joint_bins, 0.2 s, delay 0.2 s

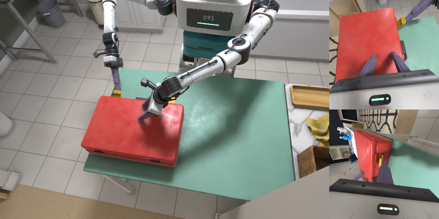R joints 66 102 -84 121 -85 19 -91, 472 -384 84, 74 33 -59, -60 -7 -80, 0. L joints 96 -13 -98 33 124 -63 -43, 583 -196 124, 6 -56 -82, -99 -11 0, 60. Torso joints 280. Base. Camera 979 109 932, -46 -23 -86, -29 95 -9

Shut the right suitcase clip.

129 127 129 126 129 130 128 0 128 128 128 128 128 128 128 119 128 128 128 128
